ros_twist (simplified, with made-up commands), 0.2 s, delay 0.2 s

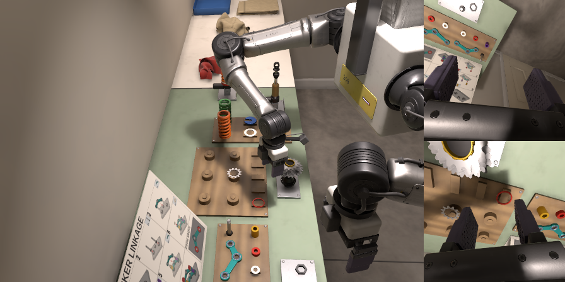R 336 0 147, 0 0 -100, -20 98 0, 54. L 371 498 433, 0 0 -100, 0 100 0, 94. Base. Camera 651 876 1040, -11 -76 -64, -98 19 -6

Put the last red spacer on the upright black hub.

right_twist: {linear: {x: 0.068, y: 0.035, z: -0.181}, angular: {x: -0.02, y: 0.02, z: -0.13}}
right_gripper: {position: 0.054}
left_twist: {linear: {x: 0.000, y: 0.000, z: 0.000}, angular: {x: 0.00, y: 0.00, z: 0.00}}
left_gripper: {position: 0.094}
cmd_vel: {linear: {x: 0.000, y: 0.000}, angular: {z: 0.00}}
